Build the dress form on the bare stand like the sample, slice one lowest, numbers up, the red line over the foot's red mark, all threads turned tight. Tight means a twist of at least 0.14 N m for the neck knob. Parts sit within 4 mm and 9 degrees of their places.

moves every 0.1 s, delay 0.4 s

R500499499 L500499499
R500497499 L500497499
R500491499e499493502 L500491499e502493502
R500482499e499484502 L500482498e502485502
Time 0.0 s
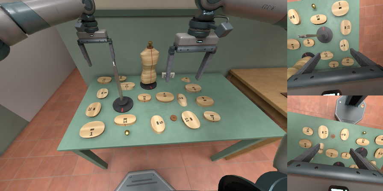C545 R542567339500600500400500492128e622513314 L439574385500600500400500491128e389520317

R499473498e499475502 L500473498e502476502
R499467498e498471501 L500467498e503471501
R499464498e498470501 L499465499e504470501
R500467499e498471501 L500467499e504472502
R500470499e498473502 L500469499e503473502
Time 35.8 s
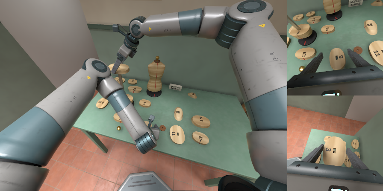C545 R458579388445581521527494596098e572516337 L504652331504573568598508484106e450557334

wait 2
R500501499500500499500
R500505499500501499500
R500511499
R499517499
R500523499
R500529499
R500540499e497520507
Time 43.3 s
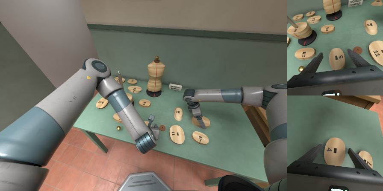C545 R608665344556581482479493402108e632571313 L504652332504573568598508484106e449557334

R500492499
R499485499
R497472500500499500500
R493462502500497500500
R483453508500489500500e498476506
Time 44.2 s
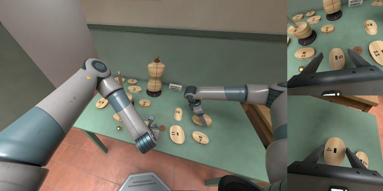C545 R607656344556581484481493402092e634568312 L504652331504573568598508484106e449557334

R437458534500458499500e469476527
R434460534500457500500e465465526
R432461534500457500500e467458523
R432460532500457500500e467459519
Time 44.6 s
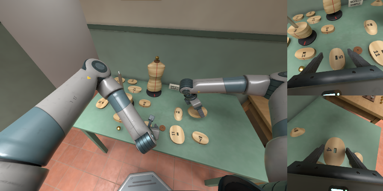C545 R592639354558581506519494402092e627558319 L504652332504573568598508484106e449557334

R431459530500458500500e472464514
R430458527500458500500
R429457524500458500500
R428456521500457500500
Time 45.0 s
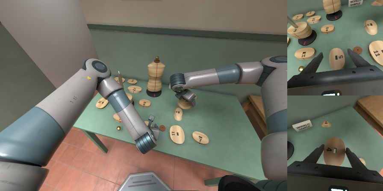C545 R570626366549581533563493423092e616546327 L504652331504573568598509484106e449557334

R428455518500457500500
R428454515500457501500
R428453513501457501500
R428452510501457501500
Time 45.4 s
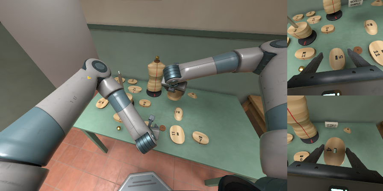C545 R548613375528581551592493461092e609536330 L504652331504573568598509484106e449557334

R428452508501457501500
R427453506500457501500e488483501
R427454505500457501500e484484503
R426456505500457501500e479488506
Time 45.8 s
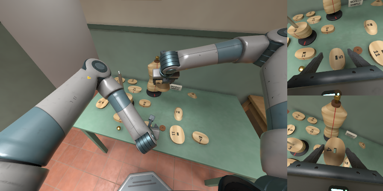C545 R524598380501581558599493508092e606529330 L504652331504573568598509484106e449557334

R424458505500457501500e473494510
R423464506500457501500e465500514
R421470506500458501500
R422481508500461501500
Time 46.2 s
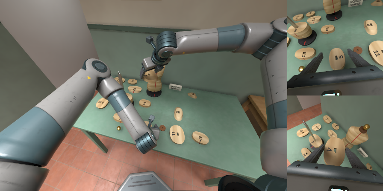C545 R501584382474582552584492554092e601523331 L504652332504573568598509484106e450557334

R426491508500465502500
R439503508500475502500
R454510506501484501500
R472515503
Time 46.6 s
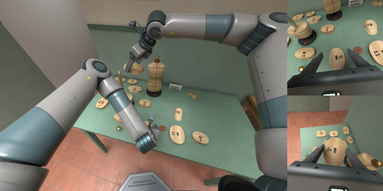C545 R476573384454582534550493587092e588523336 L504652331504573568598509484106e450557334

R486516501501497501500
R495511499
R499506499
hold
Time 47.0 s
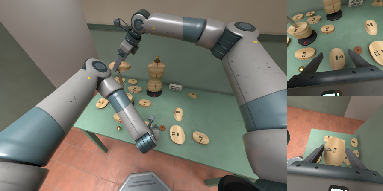C545 R459576387446582521528493596092e574529341 L504652331504573568598508484106e450557334

R500500499
hold
hold
hold
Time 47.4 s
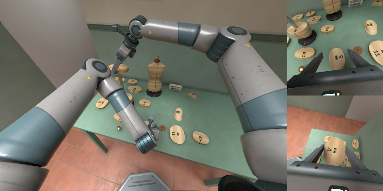C545 R458579387445581521527493596092e573532342 L504652331504573568598508484106e450557334

R500501499
R501505499500501499500
R501511499
R500516498
R500521498
R500526499
R500537499
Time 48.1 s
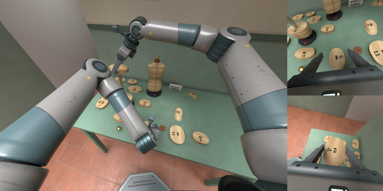C545 R458580387446581522528493596092e573532342 L504652331504573568598508484106e450557334

R500549499e500527504
R499562498e500534504
R500571499e498538504
R500576499 L500505500
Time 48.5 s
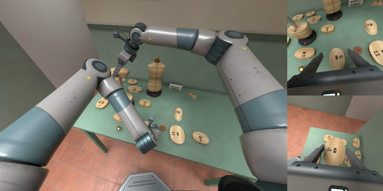C545 R458586387446582522528493596092e574535342 L504652331504573568598508484106e450557334

R500577498 L501511501
R500576498 L501523501
R500571498 L501530501e502524498
R500557499 L500530500e501521499
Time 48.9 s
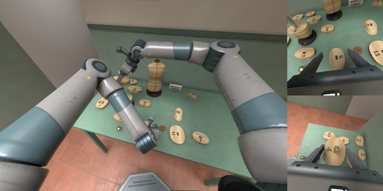C545 R458608387446582522528493596092e574548344 L504652331504573568598508484106e450557334

R500541498 L500524499
R500523499 L500514498
R500510498500500500528 L499507498500500500476
hold
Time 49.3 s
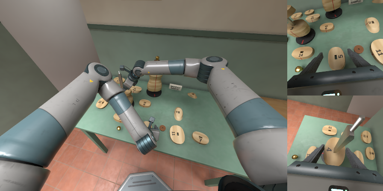C545 R458633387446582522528493596092e572563344 L505659332504573568598509485106e451564334

R499500499500500500500
hold
R501499499
R508496496
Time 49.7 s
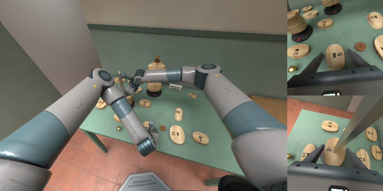C545 R458641387446582522528493596120e572566343 L505664332504573568598509484083e451567333

R518491493
R534484489
R549478485e550483491
R563475482e561481486
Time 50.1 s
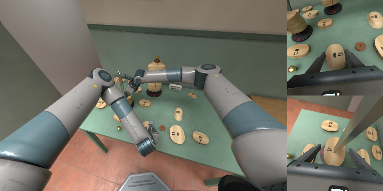C545 R459641387446581522528493596120e572566343 L505664332504573568598509484083e451567333

R570475479499500499500e566479481 L500498499
R574479479497500498500e565482477 L500493499
R572483479496500497500 L500488499
R552489485497500497500 L500487500e483505501
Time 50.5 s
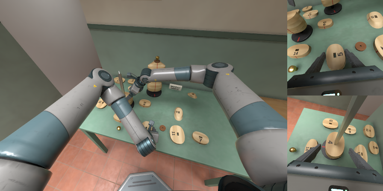C545 R470636384446581522528493596120e582564342 L505664332504573568598509484083e451567333

Le472523499
R508498496 Le464540496
Le464545493
Le464548490
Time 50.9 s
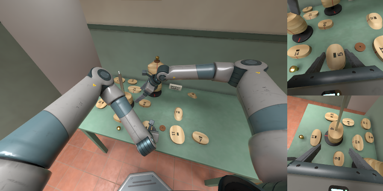C545 R495629377448583521529494596120e607556333 L504662332504573568598509484083e450566334

Le467548487
L500499498e469547485
Le471546482
Le473546480
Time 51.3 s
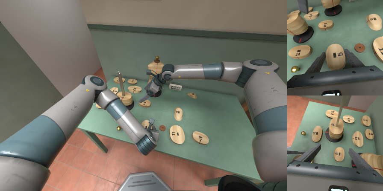C545 R498629377449584520529495596120e609556332 L505661332504574567598509484083e439579332

R501499498500500500477 L499498500e475547478
R520497494499500499500 L499486500500501500500e478532485
R544495489498500497500 L496471500500502500500e484502498
R566494485497500496500 L491451507501508499500e481452516
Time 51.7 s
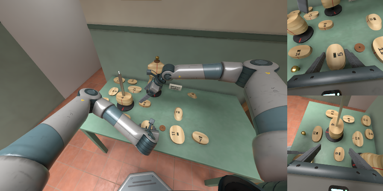C545 R498629377449584520529495596120e609556332 L505661332504574567598509484083e432591328

R577496483497500496500 L486441513501516500500
R580499483496500496500 L477438523500525500500
R578500484496500496500 L468438529500531500500e404414492
R575501484496500496500 L463438531500534500500e391410476
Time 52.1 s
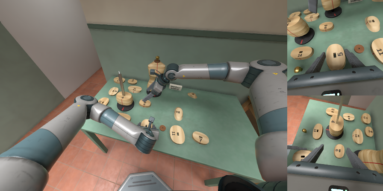C545 R509628374451585519529496596097e618554327 L504654333507574567598508481083e427593327

R572501485497500496500e528501471 L462436529500535500500e394408461
R562501487497500497500e531498464 L465433526500536500500e404408449
R547501490 L467431524500536499500e419408441
R529501494 L472437520500532498500e442418445
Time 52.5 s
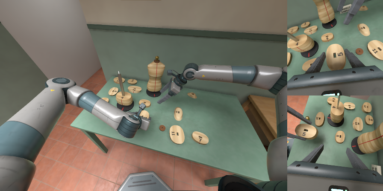C545 R534628369454588515529498596097e635554312 L495635341526574562588509453083e400567327

R513500497 L477445516500526498500
L482454513500521498500e480443465
L483459512500519499500e488453471
L485462511500517499500e489470477
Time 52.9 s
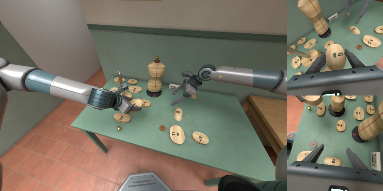C545 R552629366456589513529500596097e644553301 L484614350547575547562509422083e372537311

L485463511501516499500e486492482
L486465510501516499500e483514488
L486467510501517500500e483529494
L483464513500520500500e486539500
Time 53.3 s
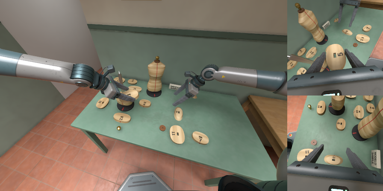C545 R553629366456589513529500596097e645553301 L479600354558574534543508410083e366521300

L479457519500524500500
L475453526500528500500
L475455532500529499500
L478465538500529499500
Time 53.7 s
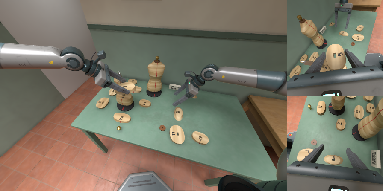C545 R553629366456589513529500596097e645553301 L474589358563574524526509404083e361527297

L482479545500527499500
L485492547500523499500
L489504543501516500500
L492512533501509500500
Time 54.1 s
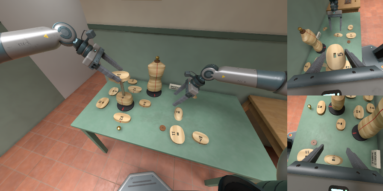C545 R553628366457589513529500596097e645553301 L466575368567574503495508400083e365533303

L495517519
L497517508
hold
L499506500
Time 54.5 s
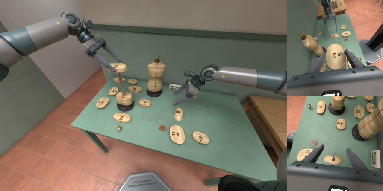C545 R553629366456589513529500596097e645553300 L462574383568573488473509404083e378537315

hold
hold
hold
hold
